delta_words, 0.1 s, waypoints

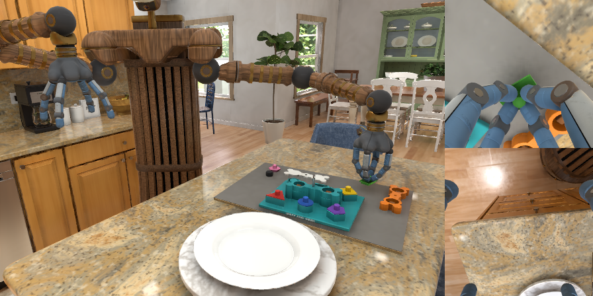R -478 190 988, 0 100 0, 100 0 -1, 195, tips 0 -110 179, 109 0 179, 0 109 179, -109 0 179. L 544 473 1082, 0 100 0, 67 0 74, 12, tips 0 17 179, 16 -1 179, 0 -15 179, -16 0 179. Base. Camera 543, -1 31 95, 100 3 0

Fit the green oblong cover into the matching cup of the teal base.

R right 0 tipaway 0r500500500 L left 38 up 21 near 8 cw 14 close 12t500492496i488501494m500513493r510500494 B500500500
